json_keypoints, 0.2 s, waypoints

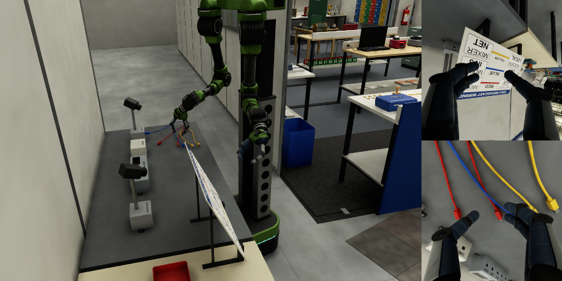R 356 -172 81, 17 -2 -98, -72 68 -14, 44, tips 0 -31 146, 12 30 147, -12 30 147. L 346 589 230, 76 31 -57, -37 93 0, 44, tips 0 31 145, 12 -30 146, -12 -30 147. Base. Camera 1042 1612 899, -41 -81 -42, -88 47 -3
{"right": {"points": [335.0, -169.2, 199.4, 378.6, -193.5, 85.7, 332.5, -150.2, 76.7], "thumb": [0.0, -31.1, 145.6], "index": [11.5, 30.0, 146.9], "middle": [-11.5, 29.9, 147.0]}, "left": {"points": [254.8, 551.7, 298.7, 334.2, 618.2, 230.2, 358.0, 558.9, 230.1], "thumb": [0.0, 31.1, 145.5], "index": [11.5, -30.3, 146.2], "middle": [-11.5, -29.6, 146.6]}, "base": [0.0, 0.0, 0.000]}

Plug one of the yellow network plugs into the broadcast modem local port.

{"right": {"points": [325.3, -140.3, 193.1, 366.3, -156.0, 76.8, 311.7, -122.5, 70.9], "thumb": [0.0, -30.7, 145.6], "index": [11.5, 29.5, 146.8], "middle": [-11.5, 29.4, 146.9]}, "left": {"points": [255.0, 551.7, 298.7, 334.3, 618.2, 230.1, 358.2, 558.8, 230.0], "thumb": [0.0, 31.1, 145.4], "index": [11.5, -30.4, 146.1], "middle": [-11.5, -29.7, 146.5]}}
